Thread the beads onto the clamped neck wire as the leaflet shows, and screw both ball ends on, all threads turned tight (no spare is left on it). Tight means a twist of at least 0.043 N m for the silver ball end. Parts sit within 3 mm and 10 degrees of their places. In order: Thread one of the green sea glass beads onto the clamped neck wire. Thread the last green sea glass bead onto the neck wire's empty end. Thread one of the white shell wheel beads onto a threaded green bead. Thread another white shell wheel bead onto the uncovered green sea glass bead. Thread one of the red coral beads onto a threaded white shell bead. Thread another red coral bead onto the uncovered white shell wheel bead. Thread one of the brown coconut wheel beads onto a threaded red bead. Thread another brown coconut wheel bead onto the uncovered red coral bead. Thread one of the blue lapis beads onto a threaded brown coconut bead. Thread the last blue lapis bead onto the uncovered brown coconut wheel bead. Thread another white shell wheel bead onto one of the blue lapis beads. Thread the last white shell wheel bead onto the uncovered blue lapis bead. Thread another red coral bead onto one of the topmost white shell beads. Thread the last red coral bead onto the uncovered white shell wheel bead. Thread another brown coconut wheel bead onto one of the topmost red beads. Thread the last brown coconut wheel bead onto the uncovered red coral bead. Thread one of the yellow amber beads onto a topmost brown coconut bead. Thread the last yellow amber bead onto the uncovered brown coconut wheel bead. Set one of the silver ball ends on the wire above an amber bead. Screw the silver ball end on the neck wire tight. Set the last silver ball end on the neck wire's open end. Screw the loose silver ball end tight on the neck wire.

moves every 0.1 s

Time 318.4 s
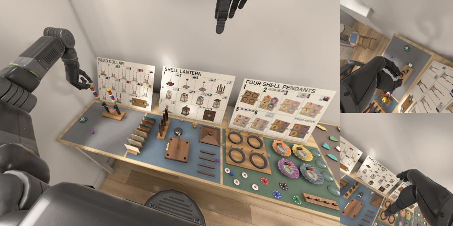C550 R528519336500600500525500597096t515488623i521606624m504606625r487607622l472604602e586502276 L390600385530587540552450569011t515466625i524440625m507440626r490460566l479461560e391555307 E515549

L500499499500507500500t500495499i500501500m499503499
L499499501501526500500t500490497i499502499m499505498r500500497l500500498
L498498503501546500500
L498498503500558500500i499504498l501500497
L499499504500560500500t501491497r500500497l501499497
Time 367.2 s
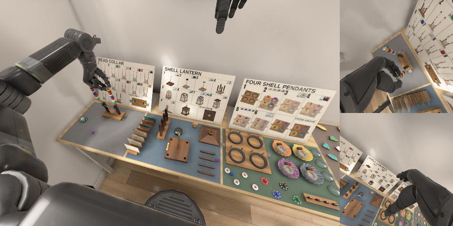C550 R528519336500600500525500597096t515488623i521606624m504606625r487607622l472604602e586502276 L417600379550587499587450497016t515469624i524438625m506437625r490460562l478461557e389555305 E515549

L502498494499446500500r500500502l500500501
L502498495499465500500r500500502l500500502
L501498498500486500500
Lr500500502
Lt500501500
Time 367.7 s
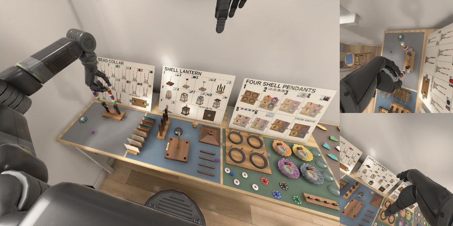C550 R528519336500600500525500597096t515488623i521606624m504606625r487607622l472604602e586502276 L417599379544587523577450541016t515469624i524438625m506437625r490460565l478461559e389555305 E515549

L501499499500500500500
Lr500500501
Lt500495500i500503501m500505500l501500501
L501498498500501500500
L501498499500502500500t500495500i500504500m500505500
L500498499500503500500t500500499i499506500m500500499
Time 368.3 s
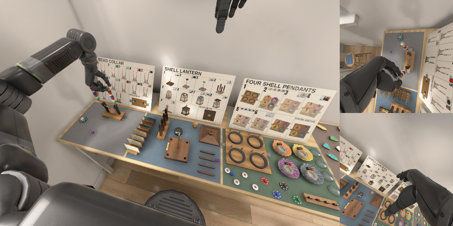C550 R528519336500600500525500597096t515488623i521606624m504606625r487607622l472604602e586502276 L417600379545587523577450540011t515467625i524440626m506441626r490460566l479461560e389555305 E515549

Li500506500
L501499499500502500500t500498500i500502500m500501500
L501499500501515500500t501492499i499501499m500504500r500500499l500500499
L500499502501536500500t501490498i499501498m500504499r500500497l500500497
L500499503500552500500i499503498m500504498
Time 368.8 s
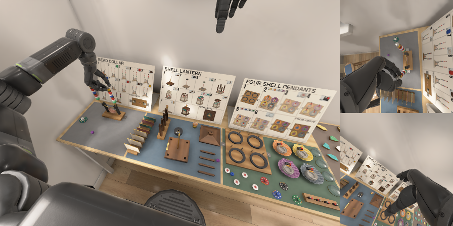C550 R528519336500600500525500597096t515488623i521606624m504606625r487607622l472604602e586502276 L417600379548586516582450527009t516466625i524443626m506441626r490460566l479461559e389555305 E515549

L501499504500557500500t500491497m500504498r500500497l501500497
L502499504500558500500t499490497i499504499m500504498r500500497l501500497e502496501
L503499503501558500500t499489497m500505498r500500497
L503498503501558500500t499488496i499505499r500500497l500500498
L504499502501558500500t500488496r500500497l500500498
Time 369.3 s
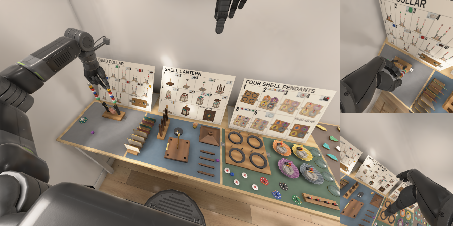C550 R528519336500600500525500597096t515488623i521606624m504606625r487607622l472604602e586502276 L417600380535586464560450438008t516466625i524443625m506442625r490460561l479461555e391554307 E515549

L505499501501558500500i499504498l500500498
L505499500501557500500r500499497l500499498
L505499499500558500500e508499507
L505499499500559500500e508497507
L505499498500559500500t499488496i499504499r499499499l500499499
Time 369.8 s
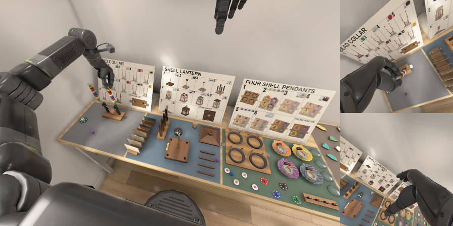C550 R528519336500600500525500597096t515488623i521606624m504606625r487607622l472604602e586502276 L418600380493586450487450415008t516466624i524443625m506442625r491459557l479460552e395554310 E515549

L505499496501559500500
L504498495501558500500
L503499495500559500500t498488496r500498499l500499499
L502499495500558500500e502498502
L501499494500558500500
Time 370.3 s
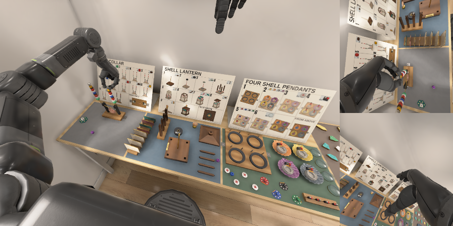C550 R528519336500600500525500597096t515488623i521606624m504606625r487607622l472604602e586502277 L418600379452586486417450476008t516465624i524443625m506443625r490457556l478458551e396554312 E515549

L500499494500558500500
L499499494499559500500
L498499495499559500500
L497499495500558500500e495497497
L497499496500559500500
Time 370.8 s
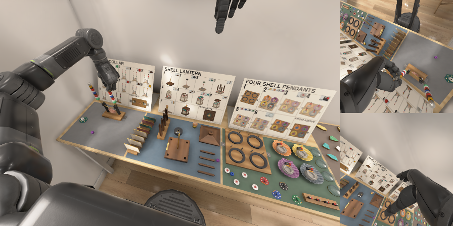C550 R528519336500600500525500597096t515488623i521606624m504606625r487607622l472604602e586502277 L418600379464587534437450559007t516465624i524443625m506442625r490457556l478458550e395554310 E515549

L496499496500558500500
L497499497500546500500t497490497m500506498
L499499498500524500500
hold
hold
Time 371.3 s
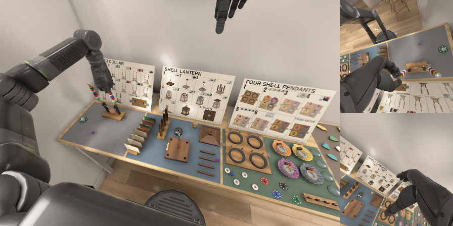C550 R528519336500600500525500597096t515488623i521606624m504606625r487607622l472604602e586502276 L418600378491587549483450585008t515465624i524443625m506442625r490457556l478458550e392554308 E515549

hold
L501499500500499501500t499494498i500502499m500503498
L501499500500498501500t500499500i500499500m500500501
L501499499500498500500t500501500m500499500
L501499499500494500500t500502500i500498500m500498500
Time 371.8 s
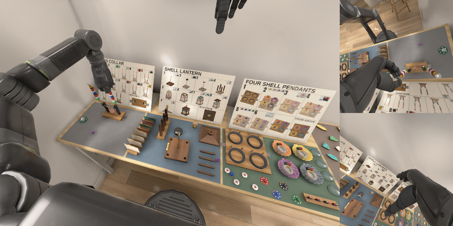C550 R528519336500600500525500597096t515488623i521606624m504606625r487607622l472604602e586502276 L418600378490587549482450585010t515466625i524442625m506441626r490457556l478458550e393554308 E515549

L503499500500475500500t500502500i500498500
L505499501500455500500t500503500i500497500m500497500
L505499502500445500500i500497500m500497500e506499505
L504499503500441500500i499498500e506499505
L504498503500441501500m500499500r500501501l500500501e505499503
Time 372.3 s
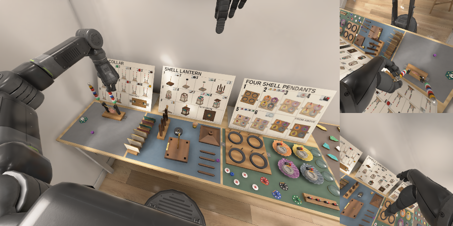C550 R528519336500600500525500597096t515488623i521606624m504606625r487607622l472604602e586502276 L418600379460587529429450551017t515470625i524438625m506437625r490457556l478458550e395554310 E515549

L503498503500442501500i500499500r500502502l501502502e505500504
L501498503500442501500r500502503
L500498504501442500500r500501506l501502503
L500499503501441500500r500501505l500501505
L498499503500441500500l500501505e497499497
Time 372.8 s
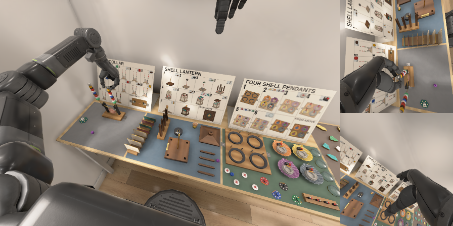C550 R528519336500600500525500597096t515488623i521606624m504606625r487607622l472604602e586502276 L418600379452587485417450474018t515470625i524437625m506437625r490459560l479460553e397555311 E515549

L497498502500441500500t500499500r500500502
L497498502500441501500r500500502
L497498501500441501500r500500502l501500502
L496499500500442500500r500500502e493497495
L495498499501441500500r500500502
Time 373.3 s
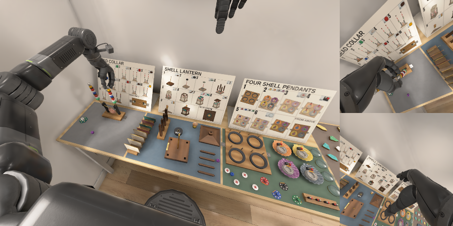C550 R528519336500600500525500597096t515488623i521606624m504606625r487607622l472604602e586502276 L417600380494586450489449414017t515469625i524437625m506437625r490459565l479461559e394554309 E515549

L495498498500441501500l500500501
L496499496500442501500
L497499496500442500500
L498498495500441500500
L499498495500442500500e496497497
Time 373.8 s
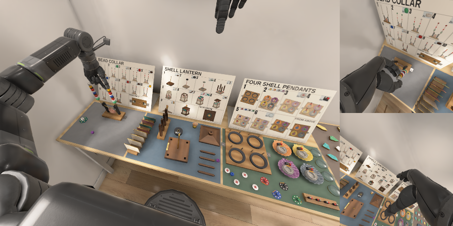C550 R528519336500600500525500597096t515488623i521606624m504606625r487607622l472604602e586502276 L417600379536587466562450440017t515469625i524437625m506437625r490459566l479461560e390555306 E515549

L499499494500441500500
L499498494500441500500
L501499493499442500500
L502498494499445500500
L502499496500464500500
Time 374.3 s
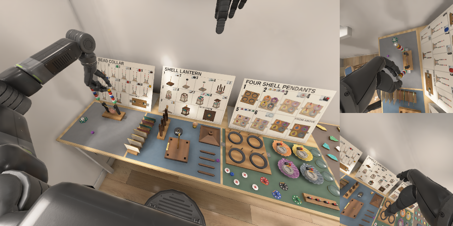C550 R528519336500600500525500597096t515488623i521606624m504606625r487607622l472604602e586502276 L417600379547587517581450530017t515469625i524437625m506437625r490459566l479461560e389555305 E515549

L501498498500485500500
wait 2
L501499499
hold
L502499499
hold
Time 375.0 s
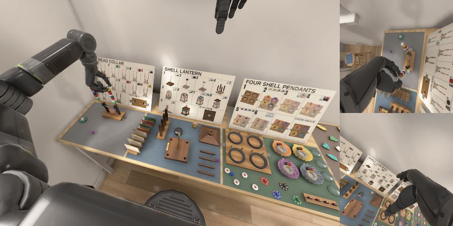C550 R528519336500600500525500597096t515488623i521606624m504606625r487607622l472604602e586502276 L417600379544586523576450541017t515469625i524437625m506437625r490459566l479461560e389555305 E515549

L502499499
hold
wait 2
L500498498500501500500t500494500i500505500m500505500
hold
L501498499500502500500i500505500m500505500
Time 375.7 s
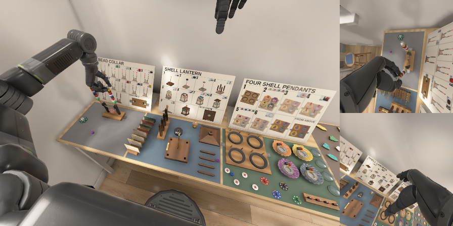C550 R528519336500600500525500597096t515488623i521606624m504606625r487607622l472604602e586502276 L417600379545587523577450540013t515467625i524439626m506439625r490459566l479461560e389555305 E515549

L501498499500503500500t500497499i500501499m500501499
L501499499500503500500t500493498i499503499m500503499r500500499l500499499
L501499500501506500500t501489496i499505498m500505497r500500497l501500497
L500499501501525500500t501487496i498506498
L500498503501545500500t501488496r500500497l501500497e499495500
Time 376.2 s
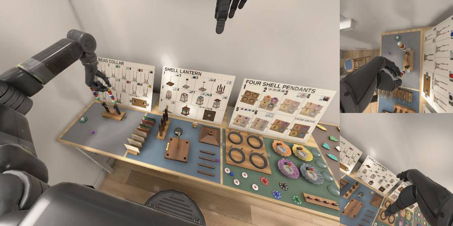C550 R528519336500600500525500597096t515488623i521606624m504606625r487607622l472604602e586502276 L417600379548586516582450527009t516465624i524441625m507441625r490460564l479461557e389555305 E515549

L500498504500555500500i499506498m499506498r500500497l501500497
L501498504500557500500
L502498504501559500500r500500497l500500498
L503499503501558500500t500488496r500500497l500500498
L504499503501559500500
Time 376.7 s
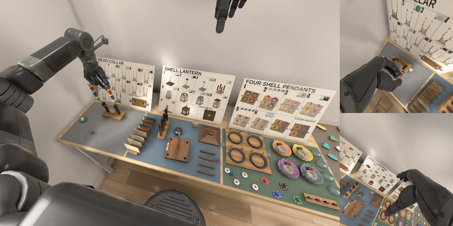C550 R528519336500600500525500597096t515488623i521606624m504606625r487607622l472604602e586502276 L417600379539586468567449445008t516465624i524443625m506441625r491460560l479461554e390554306 E515549

L505498502501559500500t499488496i499503499r499499497l500499498e506496506
L505498501501558500500
L506498501501558500500
L506499500500558500500
L506499498500558500500m501504498r500499499l500499499
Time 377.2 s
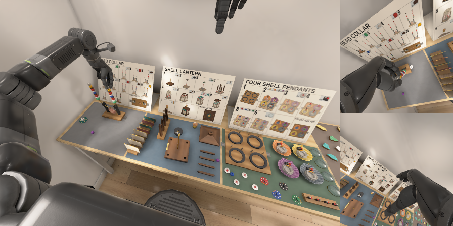C550 R528519336500600500525500597096t515488623i521606624m504606625r487607622l472604602e586502277 L418600380492586450487450415008t516465625i524443625m506442625r490459557l479460552e394554310 E515549

L505499497500559500500
L505499497500559500500e505498503
L505499496500559499500
L504498495500559499500t498487496m499503499r500499499l500499500
L503499494500558499500
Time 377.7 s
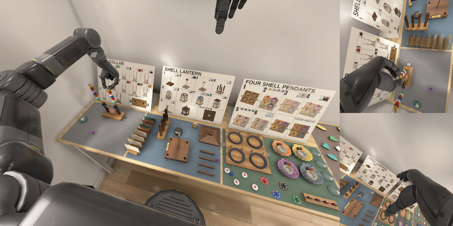C550 R528519336500600500525500597096t515488623i521606624m504606625r487607622l472604602e586502277 L418600379454587481420450468008t516465625i524443625m506442625r490458556l478459551e397554312 E515549

L502499494500559500500
L501499494500559500500
L501499494500558500500e496497497
L500499495500558500500
L499499495500559500500
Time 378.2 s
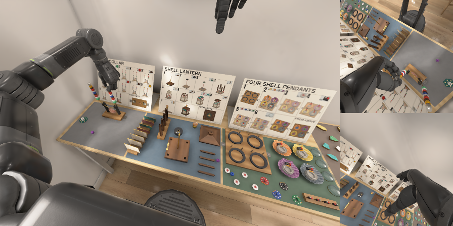C550 R528519336500600500525500597096t515488623i521606624m504606625r487607622l472604602e586502276 L418600379460586530431450551007t516465624i524442625m506442625r490457556l478458551e395554310 E515549

L498499495499560500500
L498499496499555500500
L499499497500536500500
hold
Lt497488496m500504498
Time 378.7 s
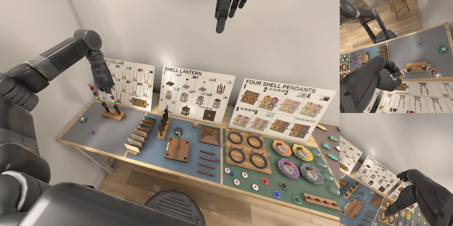C550 R528519336500600500525500597096t515488623i521606624m504606625r487607622l472604602e586502276 L418600378491586550483450585008t516464624i524442625m506441625r490457556l478458551e392554308 E515549

hold
Lt498491497i499503499
Lt500497499i500501500m500501500
L503499498499499500500t500501500i500499500m500499500
L503499498500498500500t500501500i500498500
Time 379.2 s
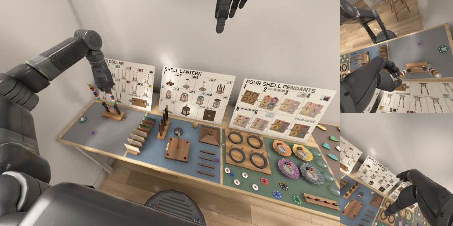C550 R528519336500600500525500597096t515488623i521606624m504606625r487607622l472604602e586502276 L418600378490587549483450585010t516466625i524441625m506441625r490457556l478458551e393554308 E515549

L503499499500493500500t500502500i500498500m500498500
L503499499500475501500t500502500i500498500m500497500e503497503
L505498500500455500500t500502500i500498500
L505498501500444500500
L504499502500441500500
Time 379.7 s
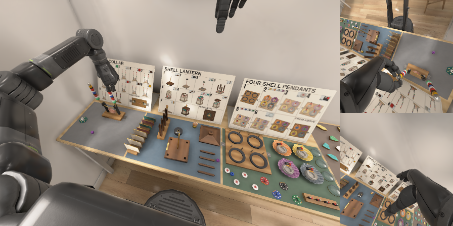C550 R528519336500600500525500597096t515488623i521606624m504606625r487607622l472604602e586502276 L418600379463587533435450558016t516469625i524438625m506438625r490457556l478458551e394554310 E515549

L503499503500442500500t500501500r500500503l501502502
L503498504500442500500r500501503l500501503
L501498503500442500500r500501503l501502506e503499503
L500498503500442500500r500502505
L499498503500441501500m501499500r500501504l500500502
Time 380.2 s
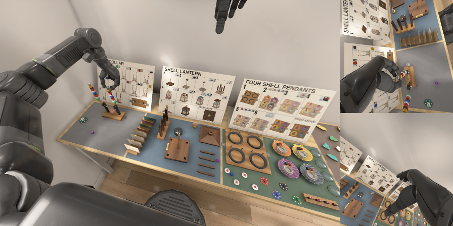C550 R528519336500600500525500597096t515488623i521606624m504606625r487607622l472604602e586502276 L418600379453587485417450474017t516469625i524438625m506438625r490459561l479460557e397555311 E515549

L499499503500441501500r500500504l500500502e498498498
L498499503500441500500t499500499r500499503
L496498502501442500500r500500502l501501503
L496498501500442500500t499500500r500500502l500500501
L496498499500442501500r500501501l500500501
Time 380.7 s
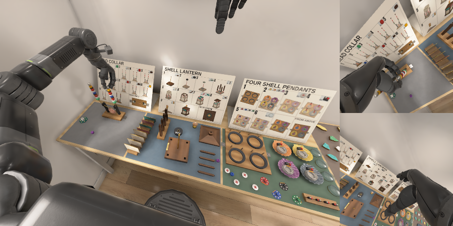C550 R528519336500600500525500597096t515488623i521606624m504606625r487607622l472604602e586502276 L418600380489586451480450416017t515470624i524438625m507437625r490459565l478461559e395554310 E515549

L496499498500442501500r500501501e492497493
L496499498500442500500
L496498497500441500500
L497499496500441500500
L497498495500441501500
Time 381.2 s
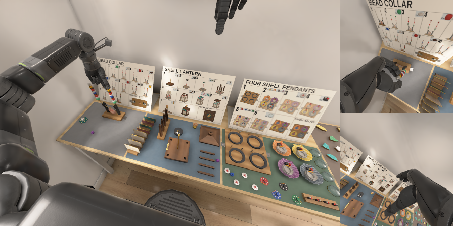C550 R528520336500600500525500597096t515488623i521606624m504606625r487607622l472604602e586502276 L417601379536587465562450440017t515470625i524438625m507437625r490460566l478461559e391555306 E515549

L498498495500441500500e495500495
L499498494500441500500e496499496
L500498494500441500500e498498499
L501499494499442500500
L502499494499446500500
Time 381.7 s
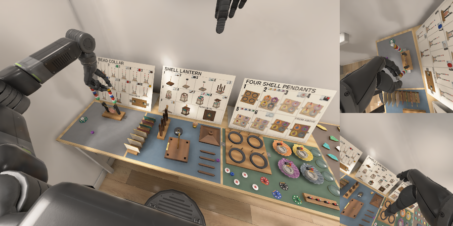C550 R528519336500600500525500597096t515488623i521606624m504606625r487607622l472604602e586502276 L417600379548586513583450523017t515470625i524438625m507437625r490460566l478461559e389554305 E515549

L502498496500464500500
L501499498500485500500
hold
hold
L501498499500501500500t500497500i500502500m500502500
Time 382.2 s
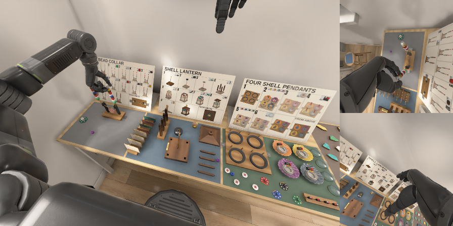C550 R528519336500600500525500597096t515488623i521606624m504606625r487607622l472604602e586502276 L417600379544586524576450541017t515470625i524438625m507437625r490460566l478461559e389555305 E515549

L501498499500502500500t500494500i500504500m500504500
L501498499500503500500
Lt500495500i500505500m500504500
L501498499500503500500t501495498i499502499m500501499
L501499499500507500500t501488496i498505498m499505498r500499498l501500498
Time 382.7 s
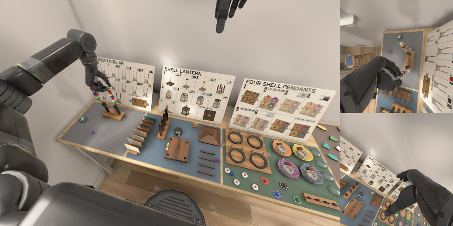C550 R528519336500600500525500597096t515488623i521606624m504606625r487607622l472604602e586502276 L417600379545586522578450538011t515466625i525441626m507440625r490460566l478461559e389555305 E515549

L500499501501525500500t502481493i498508497m499508496r500500497
L499499503501544500500t501486496i499507498m499506498l501500497
L500498503500555500500t501486495r500500497
L501499503500557500500t500484494m500506497r500500497l501500498e502497502
L502499504501558500500t500482493i498507497m500507496r500500497l500500498
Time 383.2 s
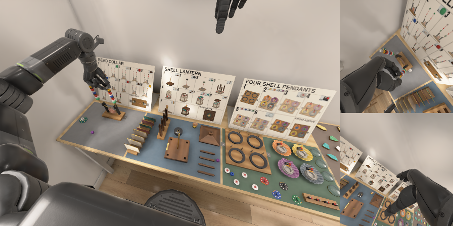C550 R528519336500600500525500597096t515488623i521606624m504606625r487607622l472604602e586502276 L417600379547586481580449468007t516464624i524442625m506441624r490460561l479460556e390555305 E515549

L503499504501559500500m500508496r500500497l500500498
L503499503501558500500m500507497l500500498
L504499502501559500500r500499497l500499498
L505499501501558500500e506497506
L505499501501559500500
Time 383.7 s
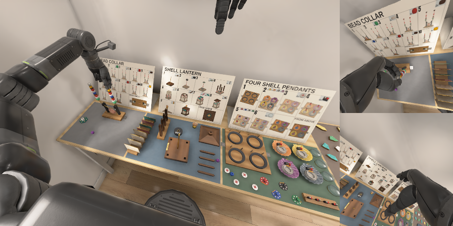C550 R528519336500600500525500597096t515488623i521606624m504606625r487607622l472604602e586502277 L418600380513586451522450417006t516464624i523443624m506442624r491459558l479460553e392554308 E515549

L505498500501558500500t500481493r499499499l500499498
L505499499500558500500
L505499498500559500500
L505499497500559499500t499481492i499505498m500505498r500499499
L505499496500558499500e504497504
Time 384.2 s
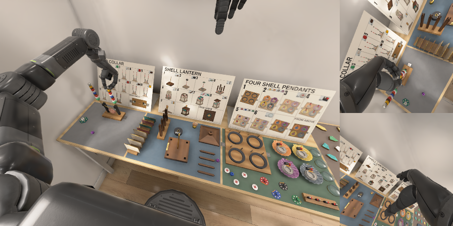C550 R528519336500600500525500597096t515488623i521606624m504606625r487607622l472604602e586502277 L418600379465586464439450438006t516464624i524443624m506442624r490458557l478459551e396555311 E515549

L504499496500558499500
L504498495501559500500
L503499495500559500500
L502499495500558500500
L501499495500558499500t497482493i498507498r500499500
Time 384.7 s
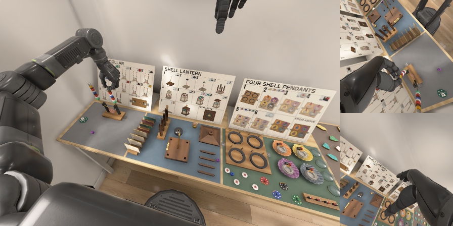C550 R528519336500600500525500597096t515488623i521606624m504606625r487607622l472604602e586502277 L418600379452586517418450528006t517463624i524442624m506442624r490458556l478459551e396555311 E515549

L500499494500559499500e495497497
L500499495499559500500
L499499496500560501500
L498500496500555500500
L499500497499536500500t499483494m500505498
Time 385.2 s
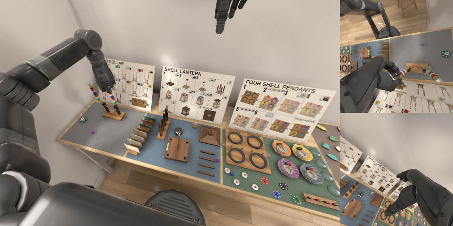C550 R528519336500600500525500597096t515488623i521606624m504606625r487607622l472604602e586502276 L418600379484586548472449582005t519462624i523441625m505443624r490457556l478459551e393554308 E515549

L501500498499515500500
hold
hold
L502500498500508500500t495484494
L501500498500516500500
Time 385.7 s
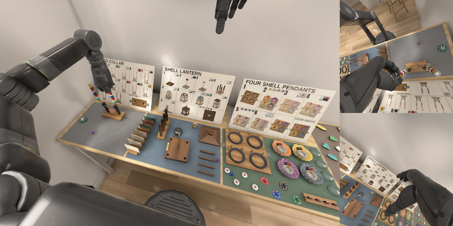C550 R528519336500600500525500597096t515488623i521606624m504606625r487607622l472604602e586502276 L418600379494587550489450586004t521462624i523441625m505444624r490457556l478459551e393554308 E515549

L500500498500520500500
L500500498500519501500t493484494i499509497
L500500498500517501500
L500500497500514500500
L501500497499508500500
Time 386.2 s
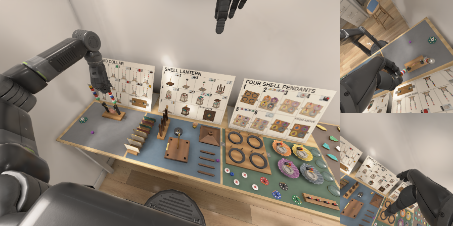C550 R528519336500600500525500597096t515488623i521606624m504606625r487607622l472604602e586502276 L417600379508586550514449585003t521461623i524441625m505444624r490457556l478459551e391554307 E515549

hold
Lt492486494m501504497
hold
Lt494489496i498506498m501503498
Lt497496499i499502500m500501500
L501499497t500501500i500499500m500499500
